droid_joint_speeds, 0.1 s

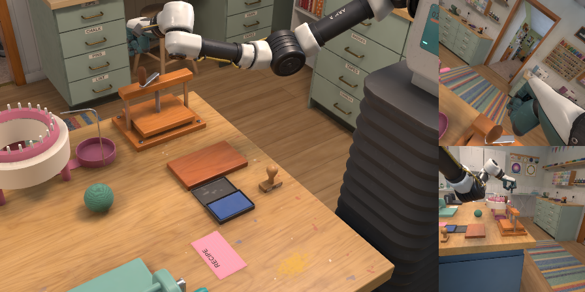R joints 44 25 64 -31 -81 65, 565 -583 272, 14 -31 -94, 15 -93 33, 0, tips 21 44 81, 17 48 125, 6 43 74, -10 40 67, -22 39 60. Torso joints 462. Camera 1086 591 946, -45 -64 -62, -83 56 2

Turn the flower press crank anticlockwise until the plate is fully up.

[-0.05, -0.03, -0.07, -0.03, 0.08, 0.08, 1.00, 0.000, 0.000, 0.000, 0.000, 0.000, 0.000, 0.000, 0.000, 0.000, 0.000, 0.000, 0.000, 0.000, 0.000, 0.000, 0.000]
